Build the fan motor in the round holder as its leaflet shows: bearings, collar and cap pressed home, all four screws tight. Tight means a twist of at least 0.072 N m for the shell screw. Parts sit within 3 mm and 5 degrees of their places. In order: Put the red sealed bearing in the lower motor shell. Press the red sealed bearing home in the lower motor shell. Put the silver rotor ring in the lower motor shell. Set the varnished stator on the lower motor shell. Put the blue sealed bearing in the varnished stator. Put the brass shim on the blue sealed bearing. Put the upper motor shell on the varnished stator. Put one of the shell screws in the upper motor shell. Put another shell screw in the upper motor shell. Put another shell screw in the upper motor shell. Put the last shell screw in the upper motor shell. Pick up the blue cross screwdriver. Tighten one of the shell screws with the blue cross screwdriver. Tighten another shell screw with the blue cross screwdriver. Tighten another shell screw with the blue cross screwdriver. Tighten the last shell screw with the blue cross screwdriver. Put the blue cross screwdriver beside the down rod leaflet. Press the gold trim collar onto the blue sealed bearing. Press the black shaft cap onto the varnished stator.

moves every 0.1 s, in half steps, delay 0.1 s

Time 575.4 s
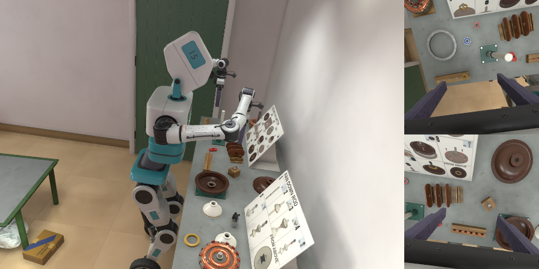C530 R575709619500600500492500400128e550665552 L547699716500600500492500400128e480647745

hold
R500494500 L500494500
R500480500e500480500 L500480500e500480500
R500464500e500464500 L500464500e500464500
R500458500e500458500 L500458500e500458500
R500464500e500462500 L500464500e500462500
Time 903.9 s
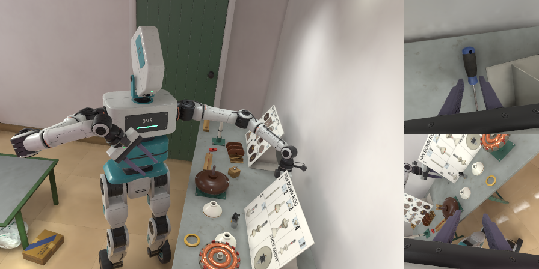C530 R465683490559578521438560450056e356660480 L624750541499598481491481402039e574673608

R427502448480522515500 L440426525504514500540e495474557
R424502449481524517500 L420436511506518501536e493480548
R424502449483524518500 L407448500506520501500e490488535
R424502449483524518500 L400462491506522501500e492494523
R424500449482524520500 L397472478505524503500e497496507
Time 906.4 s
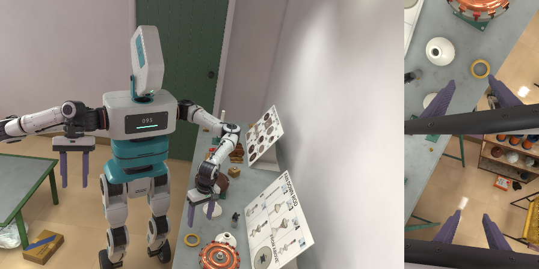C530 R407683453508591460401503488056e337656493 L521739477499600500415500447083e549668547

L486508482498504499500
hold
hold
hold
hold
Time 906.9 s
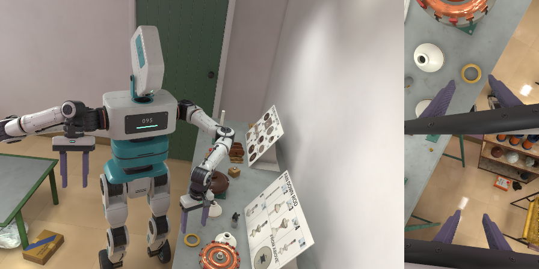C530 R407683453508591460401503488056e337656493 L516741472500600500413500450083e544669542

L502522501
L502548501
L502568501
L503572499
L502560501e493526497
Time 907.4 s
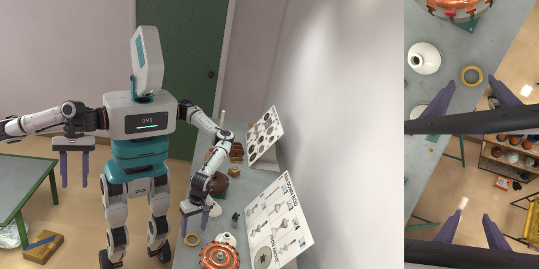C530 R407683453508591460401503488056e337656493 L517750472500600500413500450083e543674542

L502542501e494514495
L500522500
hold
hold
L500498500500500500467
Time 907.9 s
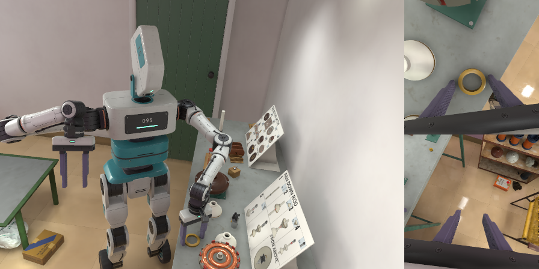C530 R407683453508591460401503488056e337656493 L517760473500600500413500450083e542678542

hold
hold
hold
hold
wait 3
L500478500
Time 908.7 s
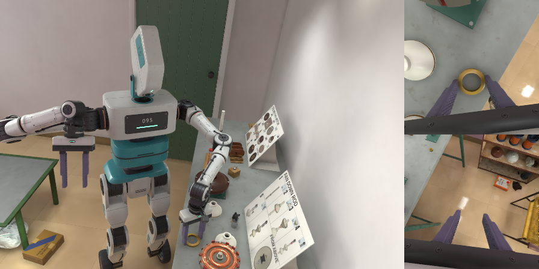C530 R407683453508591460401503488056e337656493 L517760473500600500413500450067e542678542

L500452500
L500430500
L502418505
L513416528
Re500500500 L525422554e550456544
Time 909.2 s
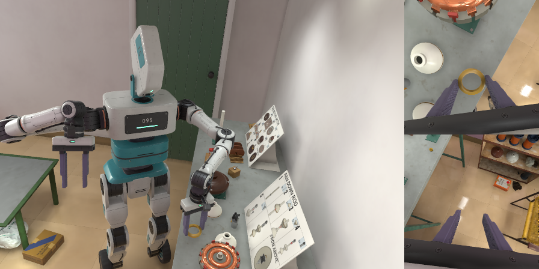C530 R407683453508591460401503488056e337656493 L517743473500600499413500450067e544672543

L536432574e561458559
L539442587
L541452592
L544456594
L544458594
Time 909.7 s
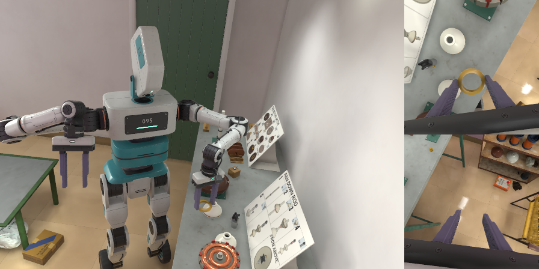C530 R407683453508591460401503488056e337657493 L528727495500600499413500450067e560662560

L544458594
L543460593
L538462584e525486583
L531472565
L521482545
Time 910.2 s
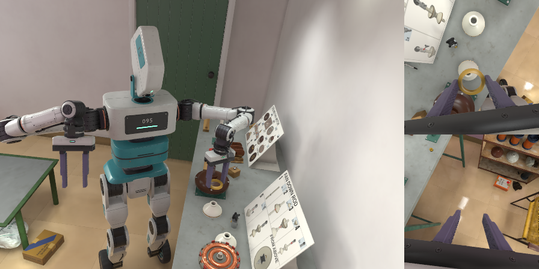C530 R407683453508591460401503488056e337657493 L539716519500600499413500450067e571659584

L509492522
L503498508
hold
hold
B499500501
B493500511
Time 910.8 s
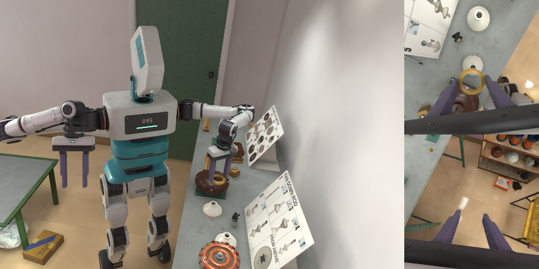C530 R407683453508591460401503488056e337657493 L541714523500600500413500450067e572658590

B482500528
R501498503 B470499545
R502496505 L501498507 B464498554
B464498553
B471499544
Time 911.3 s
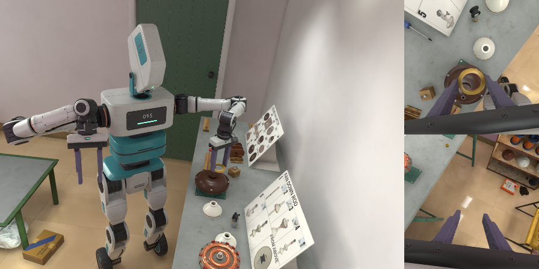C530 R420683462513591462404503474056e344656491 L542714550500600500421500438067e565658616

B482499527
hold
R500502496 L501502494
hold
L500500500
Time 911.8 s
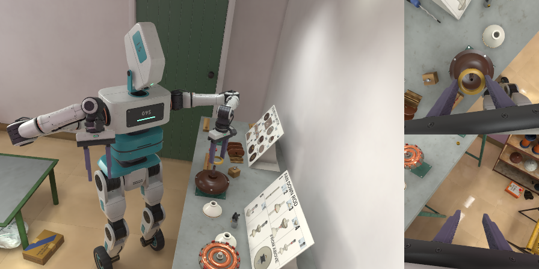C530 R425683466516591463405503467056e348656491 L541714562500600500426500433067e558658635

hold
hold
hold
L494518508
L490536517
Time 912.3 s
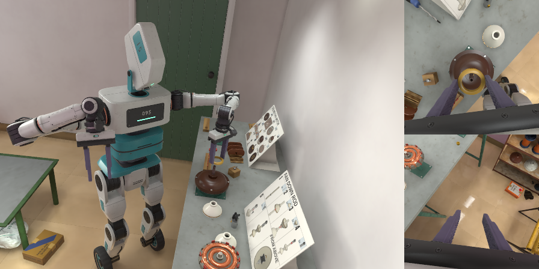C530 R425683466516591463405503467056e348656491 L541714562500600500426500433067e558658634

L491552514
L498562504
L500566500
L500560500
L500548500
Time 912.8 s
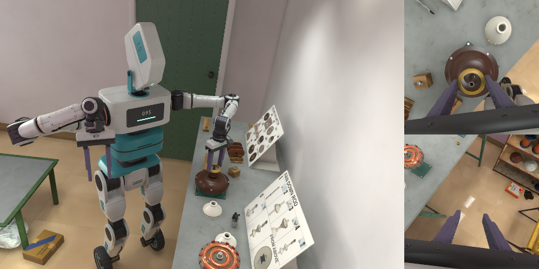C530 R425683466516591463405503467056e348656491 L540730565500600500426500433067e559664637

L500534500
L500526500
L500522500
L500520500
L500518500
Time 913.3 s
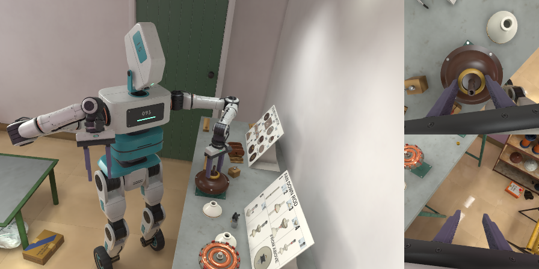C530 R425683466516591463405503467056e348656491 L540739565500600500426500433067e559668637

L500518500
L500518500
L500518500e501498498
hold
L500512500
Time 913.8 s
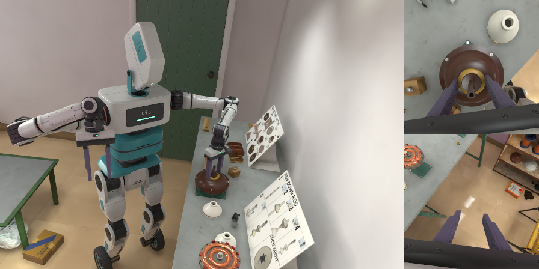C530 R425683467516591462406503467056e348656491 L540740565500600500426500433067e559668637

L500508500
L500506500
hold
hold
L500500500500500500500
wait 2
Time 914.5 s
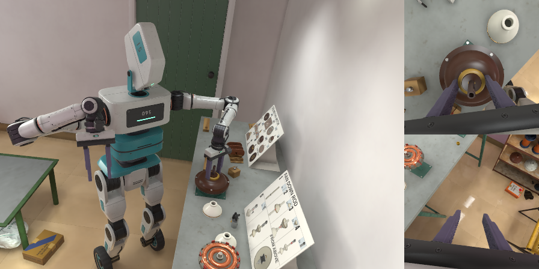C530 R425683466516591463405503467056e348657491 L540740565500600500426500433067e559668637

hold
L500500500500500500516
hold
hold
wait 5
L500482500
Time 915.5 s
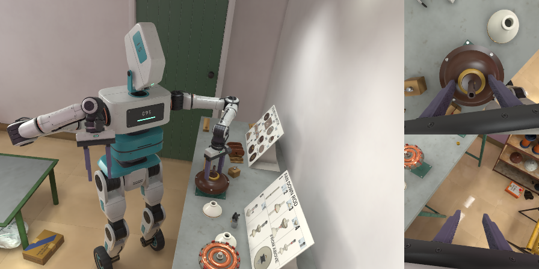C530 R425683466516591462405503467056e348657491 L540740565500600500426500433083e559668637

L501460498
L501436498
L503422504500498500460
L508422526498492499460
L517430552496486498460
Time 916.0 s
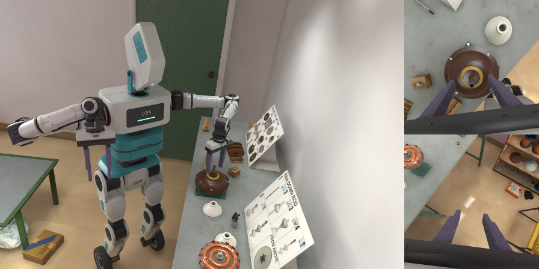C530 R425683466516591463405503467056e348657491 L540728565501600499426500433083e558664638

L526450576497484496500
L533472595497484496467
L536486601497484496500
L538494602497486496500
L541500601500486496500
